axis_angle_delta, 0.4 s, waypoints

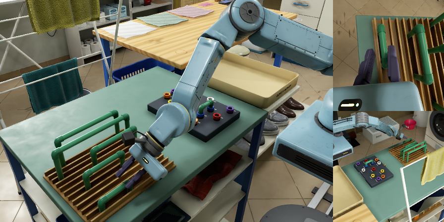R 369 664 89, 20 78 -59, 93 2 36, 26. Camera -71 953 612, 59 -60 -54, -71 -70 0

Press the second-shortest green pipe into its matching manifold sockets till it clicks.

position: 0.0 1.0 -0.8
